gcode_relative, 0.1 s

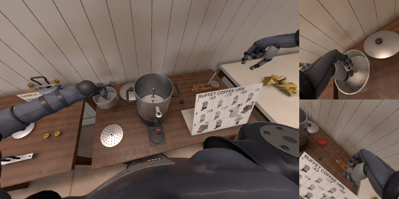R 360 -539 1157, 0 0 -100, 99 11 0, 14, tips 15 27 124, 15 67 126, 7 43 74, -10 40 66, -22 39 60. L 572 155 903, 0 0 -100, -100 -4 0, 10, tips 15 -35 124, 24 -59 125, 6 -59 125, -10 -41 57, -22 -42 51. Base. Camera 119 -20 1430, 54 -15 -83, -27 -96 0

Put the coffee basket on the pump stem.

T1 G91 G1 X0.0 Y0.0 Z0.0 A0.0 B0.0 C0.0 S13.5
T2 G91 G1 X1.8 Y-9.4 Z21.1 A0.0 B0.0 C0.0 S0.0
